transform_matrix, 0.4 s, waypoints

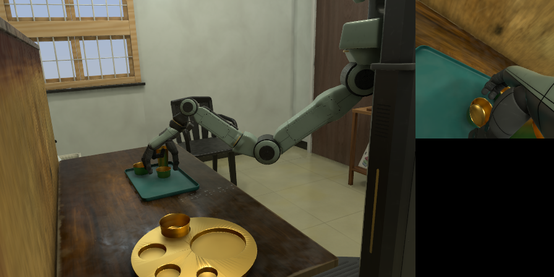R 436 633 760, 0 0 -100, 23 97 0, 79, tips 19 7 149, 31 105 150, 8 105 150, -13 48 80. Base. Camera -744 913 1185, 90 -36 -25, -39 -92 -5
matrix: -0.973 0.231 -0.003 0.436 0.231 0.973 0.002 0.633 0.004 0.001 -1.000 0.760; gripper: 0.079; thumb: 0.019 0.007 0.149; index: 0.031 0.105 0.150; middle: 0.008 0.105 0.150; ring: -0.013 0.048 0.080
base: 0.000 0.000 0.000

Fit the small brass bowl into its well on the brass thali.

matrix: -0.973 0.231 -0.003 0.436 0.231 0.973 0.003 0.633 0.004 0.002 -1.000 0.757; gripper: 0.069; thumb: 0.019 0.013 0.149; index: 0.031 0.099 0.150; middle: 0.008 0.098 0.150
